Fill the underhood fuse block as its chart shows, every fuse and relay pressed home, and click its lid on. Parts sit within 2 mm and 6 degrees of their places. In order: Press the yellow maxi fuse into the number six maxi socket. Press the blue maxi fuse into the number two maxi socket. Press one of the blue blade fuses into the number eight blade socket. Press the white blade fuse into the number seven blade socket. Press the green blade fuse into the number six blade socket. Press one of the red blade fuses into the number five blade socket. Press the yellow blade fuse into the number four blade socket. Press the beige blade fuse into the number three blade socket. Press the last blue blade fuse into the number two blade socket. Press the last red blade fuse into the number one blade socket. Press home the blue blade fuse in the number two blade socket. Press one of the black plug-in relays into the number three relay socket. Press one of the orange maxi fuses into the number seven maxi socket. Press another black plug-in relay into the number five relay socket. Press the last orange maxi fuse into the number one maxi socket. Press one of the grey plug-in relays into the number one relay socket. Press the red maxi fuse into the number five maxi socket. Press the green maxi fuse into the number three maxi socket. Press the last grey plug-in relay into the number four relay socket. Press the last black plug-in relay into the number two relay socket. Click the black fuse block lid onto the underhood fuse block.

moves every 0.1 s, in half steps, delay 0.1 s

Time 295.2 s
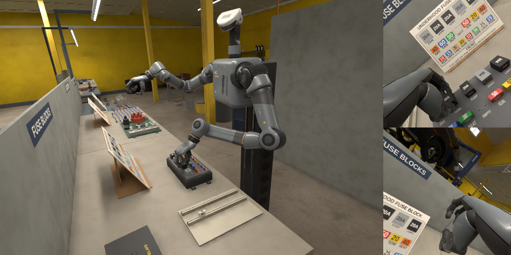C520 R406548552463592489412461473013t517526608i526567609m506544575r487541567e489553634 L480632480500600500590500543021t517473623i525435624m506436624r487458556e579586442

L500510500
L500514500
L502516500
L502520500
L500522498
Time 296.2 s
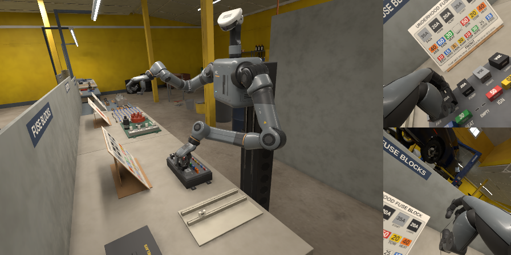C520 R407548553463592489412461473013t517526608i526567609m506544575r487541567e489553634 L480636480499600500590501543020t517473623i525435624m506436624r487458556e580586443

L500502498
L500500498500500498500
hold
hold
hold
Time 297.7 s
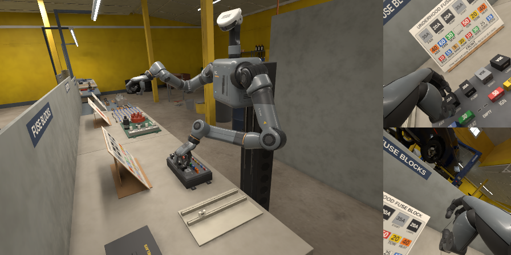C520 R406548553463592489412461473013t517526608i526567609m506544575r487541567e489553634 L480633479500600500590500543030t517478623i526430624m506431624r487458557e580586442

L487488439500498500500t500500501m500498500r500501506
L482494413i500501500r500500505e506472461
L478496394500498502500e505464453
L474496382498496502500t500499500e505462453
L474498378
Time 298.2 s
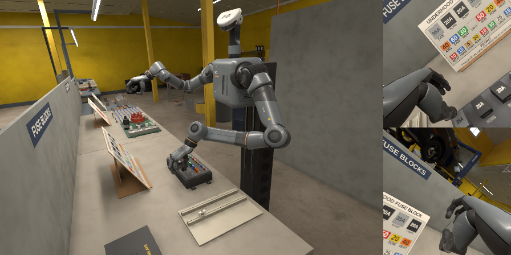C520 R406548553463592489412461473013t517526608i526567609m506544575r487541567e489553634 L476630460499600500590500544039t517481624i526426625m506426625r487460566e582580434

L474498376498496502500
L474498376
L474498376498496502500
L474498376498496502500e484468468
L474500376498496502500e480468470
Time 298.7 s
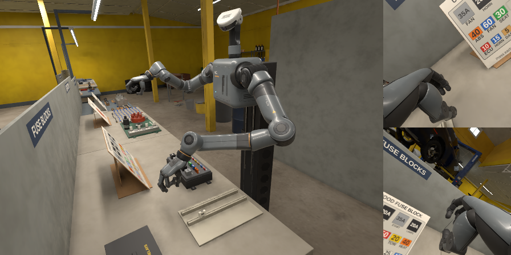C520 R406548552463592489412461473013t517526608i526567609m506544575r487541567e489553634 L469630426498600499588502547038t517481624i526426625m506426625r487460566e580571424

R500500500 L474498376498496502500e475472475
L474498378e469476479
L476498378498496502500e463478480
L474500378
L474500378498496502500
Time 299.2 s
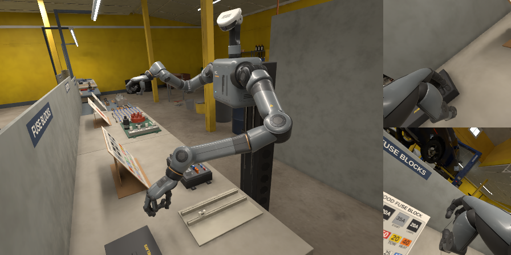C520 R406548552463592489412461473013t517526608i526567609m506544575r487541567e489553634 L463630393497600498587503550038t517481624i526426625m506426625r487460566e572563417

L474498380498496502500
L477500388498496502500
L481500408
L486500429498498502500
L488500449
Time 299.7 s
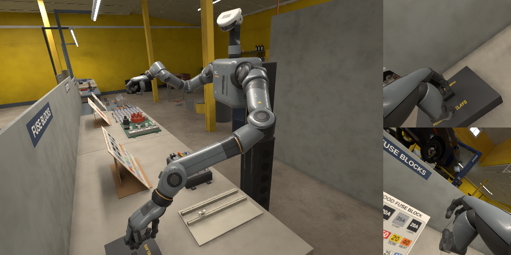C520 R406548552463592489412461473013t517526608i526567609m506544575r487541567e489553634 L457630364496600498585505552038t517481624i526426625m506426625r487460566e556559415

L492502463
L496500478
hold
hold
L502500500
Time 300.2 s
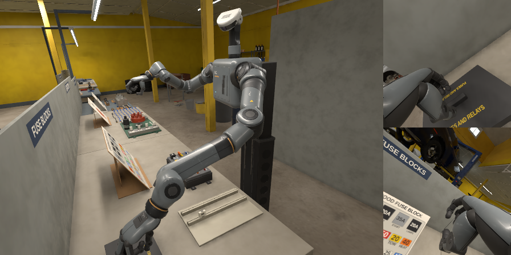C520 R406548552463592489412461473013t517526608i526567609m506544575r487541567e489553634 L454630353495600497585506553038t517481624i526426625m506426625r487460566e548557416

L502502498t500497500i500503500m500503500
L497516494t500495500i500505500m500505500
L493530493t500499500i500501500m500501500
L493534495t501486497i500506499m500506498r500500499
L498532498t500498500i500501500m500502500r500500501
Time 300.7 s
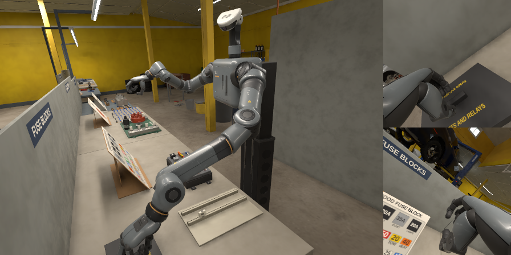C520 R406548552463592489412461473013t517526608i526567609m506544575r487541567e489553634 L454633352495600497585506553031t517478624i526430625m506429625r487460566e544558417

L500524500t501488497i499506499m500506498r500500499
L502518500t500504501i500499500m500499501r500500501
L500510500t500504501
hold
hold
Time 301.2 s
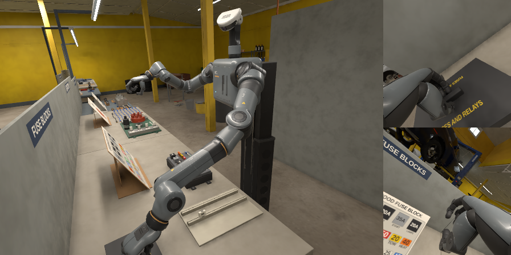C520 R406548552463592489412461473013t517526608i526567609m506544575r487541567e489553634 L454639352495600497585506553021t517471623i525433624m506433624r487460566e539560420

hold
L500502500t500494500i500503501m500505500
L500504500
Li500504500m500505500
L498500500t500495500i499506500m500505500
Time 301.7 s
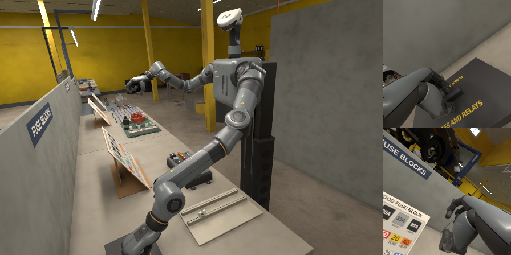C520 R406548552463592489412461473013t517526608i526567609m506544575r487541567e489553634 L454640352495600497585506553021t517471624i525433625m506434625r487460567e538560421

Lt500496500i499506500m500505500
L500500500t500496500i499505500m500505500
Lt500500499i499506500m500501500
Lt501491497i500505498m500504498
Lt503472488i499514494m500513493r500500497
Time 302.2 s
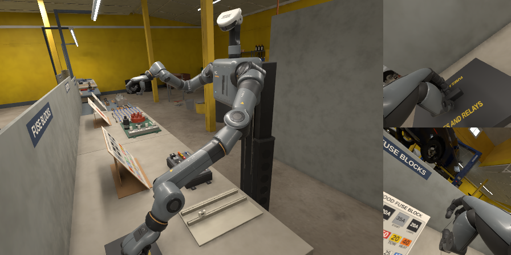C520 R406548553463592489412461473013t517526608i526567609m506544575r487541567e489553634 L453640352495600497585506553011t517468624i525440625m506439625r487460567e538560421

L502498500t506457476i498522489m500521488
L500484500t508454471i498525488m500523487r500500497
L500466500t508455472r500500497
L500450500r500500497
L502434500r500500497
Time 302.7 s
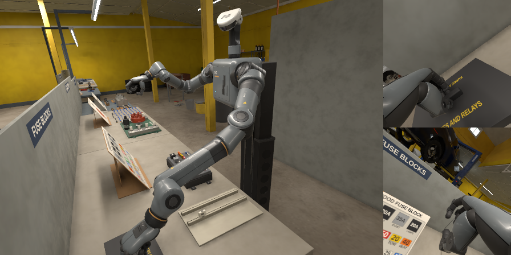C520 R406548552463592489412461473013t517526608i526567609m506544575r487541567e489553634 L453636352495600497585505553007t516464622i525440625m506440624r487460563e541559419

L503420506r500500497
L504412514500502500500e549464468
L508422537r500499497
L515442563
L521470582502502500500
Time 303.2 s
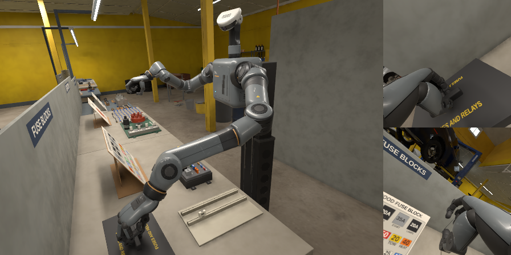C520 R406548552463592489412461473013t517526608i526567609m506544575r487541567e489553634 L455616357495600497585506552007t516464622i525440625m506440624r487459558e554552412

L522488590r500499499
L521500594
L521500594502502500500
L521502594
L523500592500502498500
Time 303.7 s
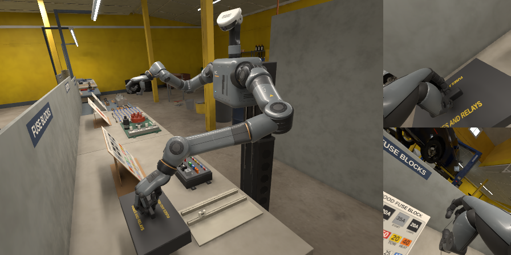C520 R406548552463592489412461473013t517526608i526567609m506544575r487541567e489553634 L460613381495600497586506551007t516464622i525440625m506440624r487458557e570552411

L523500594
L523500594502502500500e527506505
L521502592502502500500e523508507
L521500592e519514510
L523500594e516518512
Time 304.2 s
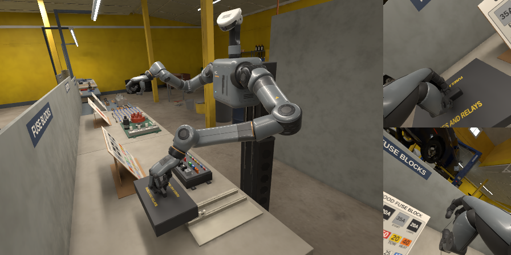C520 R406548552463592489412461473013t517526608i526567609m506544575r487541567e489553634 L466613406495600497586506550007t516464622i525440625m506440624r487458557e579554413

L523502594500502500500
L521500592
L523500592
L523500592502502498500t509457473i498526487m500524486r500499499
L521500592
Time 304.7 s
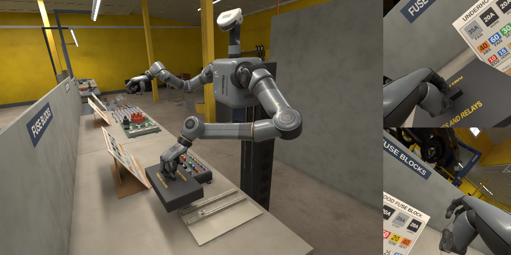C520 R406548552463592489412461473013t517526608i526567609m506544575r487541567e489553634 L472614432495600497587506549007t516464622i525440625m506440624r487458557e582561417

L521498592500502500500e492528517
L523498592500502500500
L523500592
L521500592502502500500
L521500592
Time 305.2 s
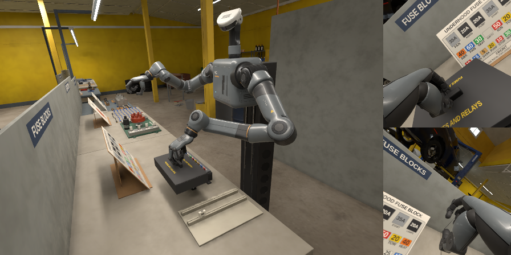C520 R406548552463592489412461473013t517526608i526567609m506544575r487541567e489553634 L477614456495600497588506548007t516464622i525441624m506440624r486457556e580570423

L522500590
L520500584500502498500e475534531
L516500573
L512504555
L508506537
